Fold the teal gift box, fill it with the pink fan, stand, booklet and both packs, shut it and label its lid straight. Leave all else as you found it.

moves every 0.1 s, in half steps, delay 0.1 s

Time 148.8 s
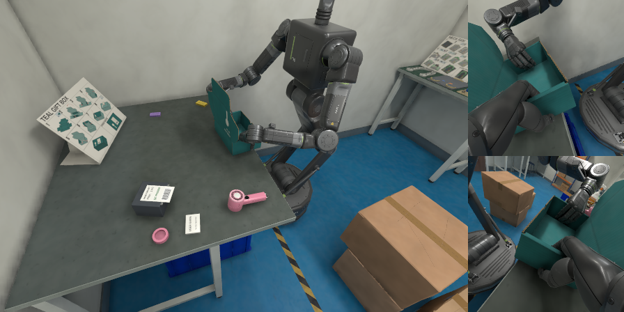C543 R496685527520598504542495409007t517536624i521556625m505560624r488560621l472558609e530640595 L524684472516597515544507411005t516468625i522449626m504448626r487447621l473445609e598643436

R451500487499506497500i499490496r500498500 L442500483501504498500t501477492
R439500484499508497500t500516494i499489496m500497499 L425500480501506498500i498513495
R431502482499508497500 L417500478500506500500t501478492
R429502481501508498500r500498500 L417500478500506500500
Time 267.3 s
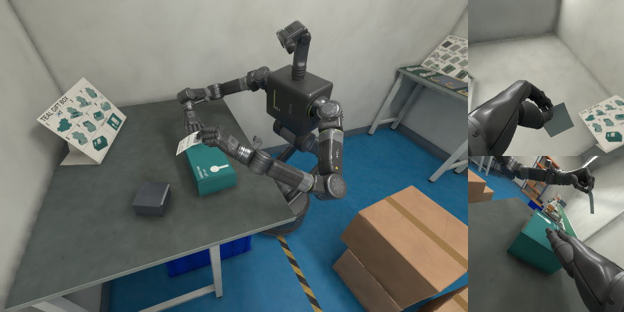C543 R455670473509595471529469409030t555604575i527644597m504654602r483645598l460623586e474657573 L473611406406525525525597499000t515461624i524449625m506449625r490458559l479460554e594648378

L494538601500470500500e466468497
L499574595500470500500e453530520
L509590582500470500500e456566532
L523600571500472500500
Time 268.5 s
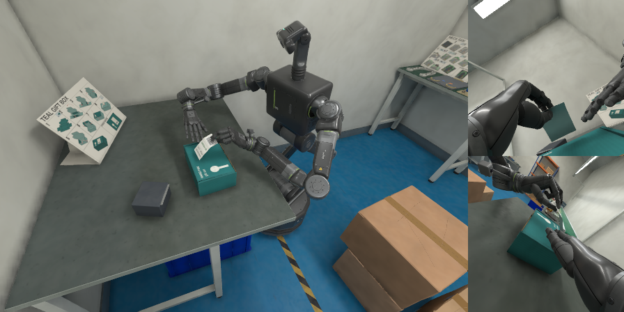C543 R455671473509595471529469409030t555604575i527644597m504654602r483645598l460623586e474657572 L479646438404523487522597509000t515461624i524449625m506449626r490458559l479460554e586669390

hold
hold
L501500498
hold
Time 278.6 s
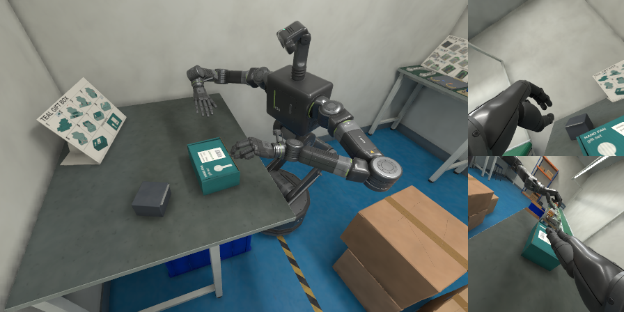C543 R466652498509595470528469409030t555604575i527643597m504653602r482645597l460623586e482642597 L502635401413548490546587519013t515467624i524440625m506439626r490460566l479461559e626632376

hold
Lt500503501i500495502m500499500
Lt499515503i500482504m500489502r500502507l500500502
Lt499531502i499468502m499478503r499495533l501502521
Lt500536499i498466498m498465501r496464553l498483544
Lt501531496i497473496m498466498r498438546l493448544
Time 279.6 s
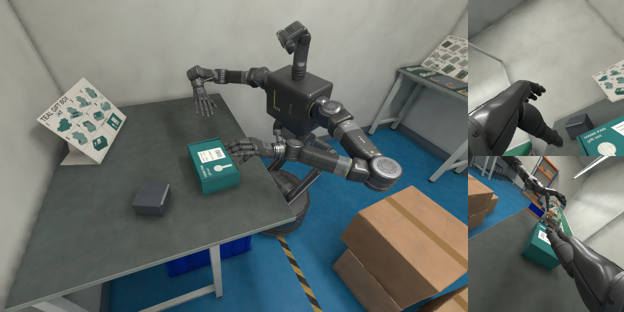C543 R466652498509595470528469409030t555604575i527643597m504653602r482645597l460623586e482643597 L502635401413548490546587519096t515512623i521394624m504394625r488397622l471401605e626632376

hold
hold
Ll500499499
hold
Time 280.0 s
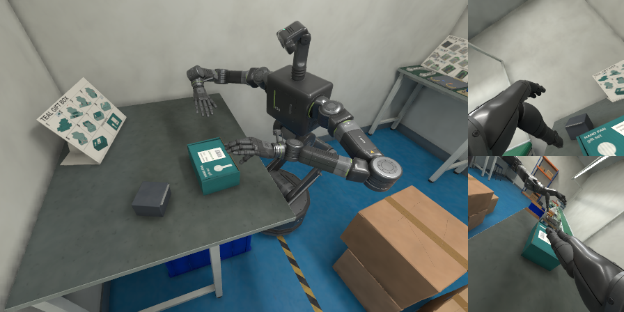C543 R466652498509595470528469409030t555604575i527643597m504653602r482645597l460623586e482643597 L502635401413548490546587519096t515512623i521394624m504394625r487393622l472396603e626632376

hold
Ll501500500
Ll501501501
hold
Ll500499500
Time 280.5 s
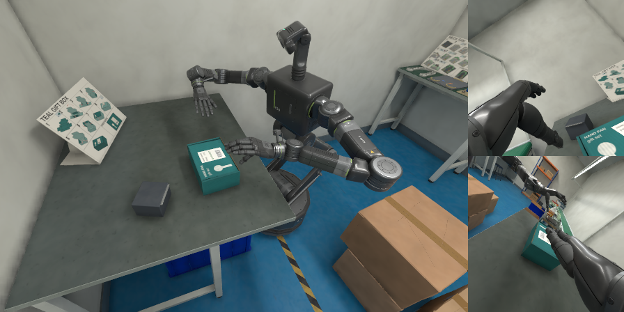C543 R466652498509595470528469409030t555604575i527643597m504653602r482645597l460623586e482643597 L502635401413548490546587519096t515512623i521394624m504394625r487393622l472396602e626632376

hold
hold
hold
hold
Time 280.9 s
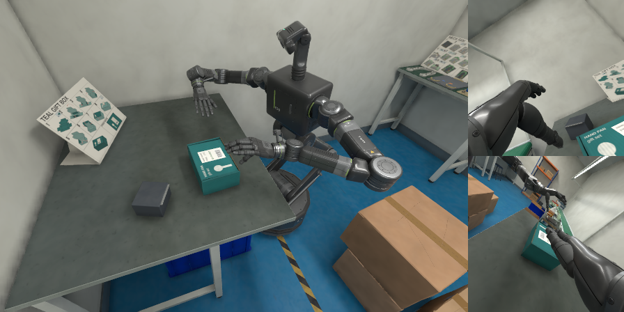C543 R466652498509595470528469409030t555604575i527643597m504653602r482645597l460623586e482643597 L502635401413548490546587519096t515512623i521394624m504394625r487393622l472397603e626632376

done
